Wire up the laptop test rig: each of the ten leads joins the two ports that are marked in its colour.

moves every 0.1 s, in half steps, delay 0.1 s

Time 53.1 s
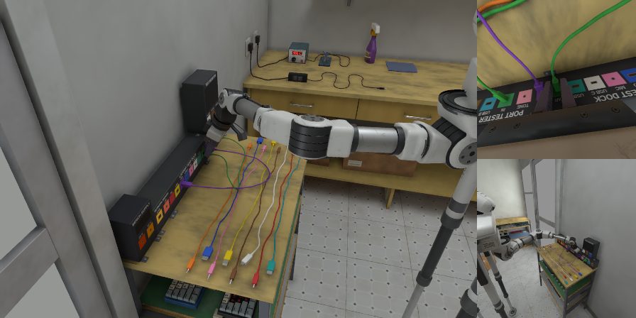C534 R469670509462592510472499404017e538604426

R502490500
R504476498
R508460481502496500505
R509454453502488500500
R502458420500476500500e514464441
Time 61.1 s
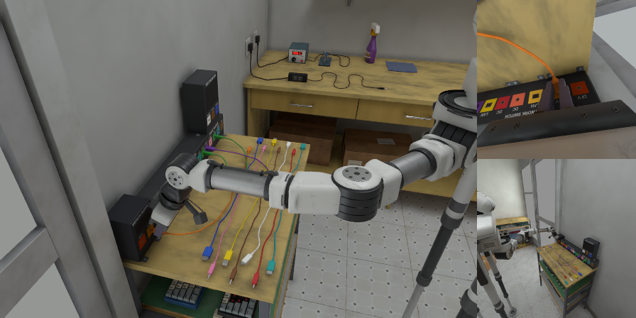C534 R444670417463592511472500404011e552611383

R490500503
Re493494507
R494498501
hold
hold
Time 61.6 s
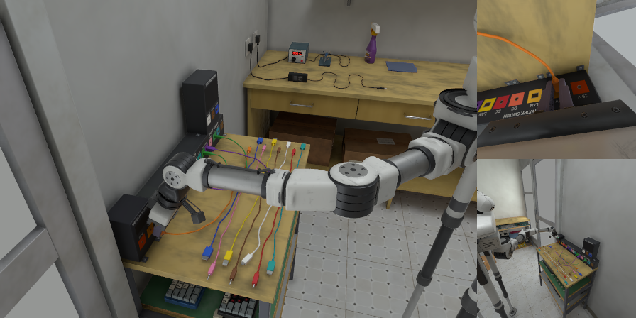C534 R443670417464593511472501404011e551610385

R490498503
R483498504501500506500
R481498506
R481496508501500508500
R483496506
R487496505
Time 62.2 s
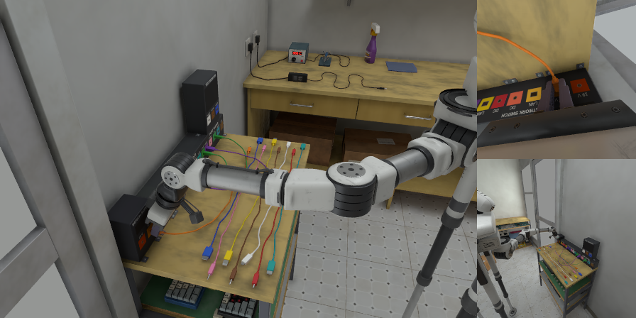C534 R442670417463592511472500404011e550610386

R494498501502500504500
R502498498500500500500
R502498498
R502498498
hold
hold
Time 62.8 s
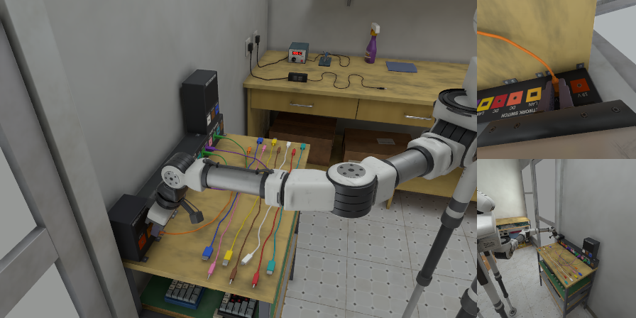C534 R442670417463592511472500404011e551610385

R502498498500500500510
R502498498500500500507
hold
hold
R502492500
R506478501
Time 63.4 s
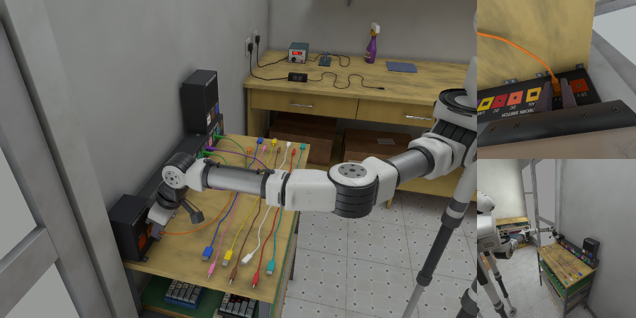C534 R442669417463592511472500404018e551610385

R515464512500502500504
R529454531500506500500e514468483
R542458559500516500500e512464485
R551472586500528498500
R558486604500538498500
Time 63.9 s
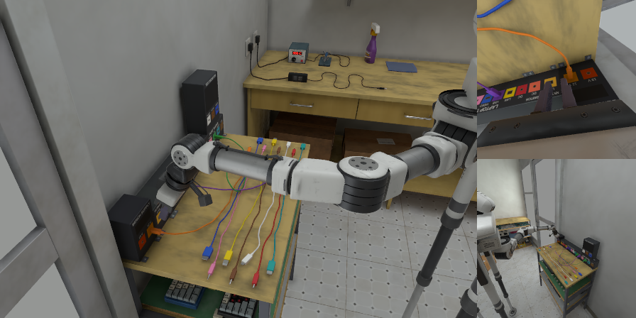C534 R451659429464592515461500408022e554603382

R559496613500544500500e498502502
R559500611500548500500e495498508
R557502606500550500500e488504515
R556502602500550498500e486514519
R554502602500550498500e483514524
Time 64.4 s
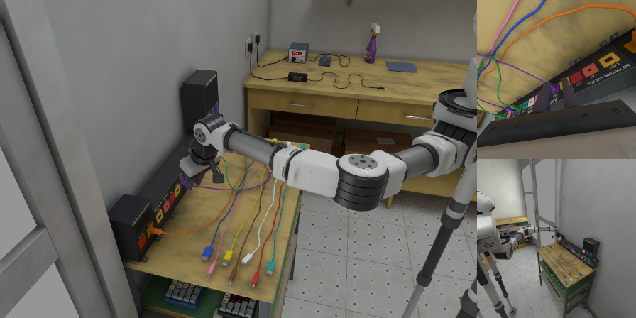C534 R466659457474592528426500433022e552605384

R552500598502550500500e481514528
R554500596500550500500e481512532
R554500596500550500500e476510542
R556502598500552500500e475512546
R558502601500550498500e474510554
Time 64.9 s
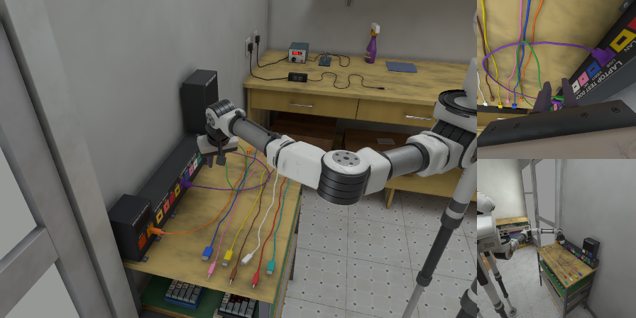C534 R481659483490592537403500474022e546608393

R560502605500550498500e474510562
R559500607500546500500e473508570
R561500609502542500500e474506574
R561502609500534500500e478508576
R559504607500524500500e482502575
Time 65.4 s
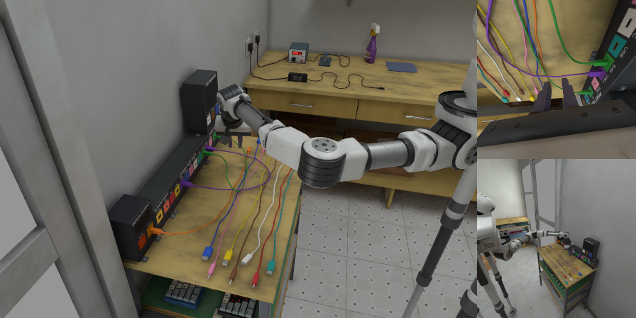C534 R495660509505592538401501512022e541609408

R552514600500514500500e487502571
R541526585e492512557
R526534559e492514541
R509536529
R499528508
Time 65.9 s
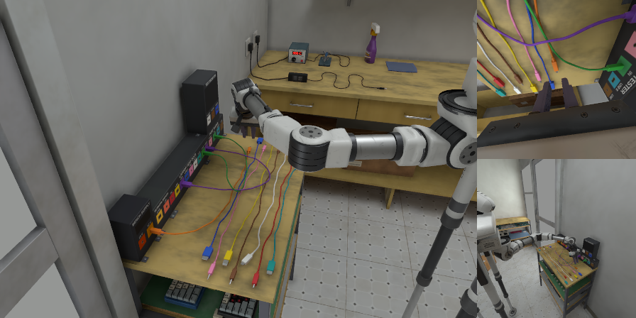C534 R506666531509592537402501520022e537612426

hold
R498502500
hold
R500500500
R502508502500500500497
R504520502
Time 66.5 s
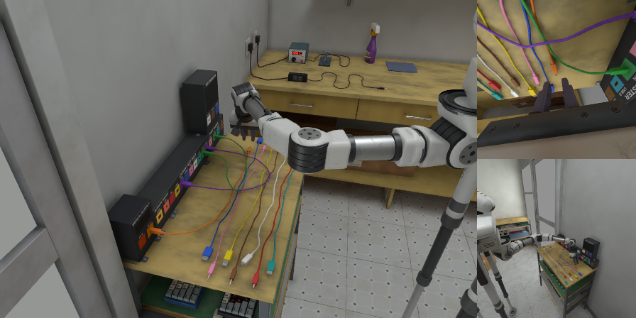C534 R506668531508592537402501520022e537613426

R504534504
R504546504502500500500
R502548502e500520502
R502542500
R500528500
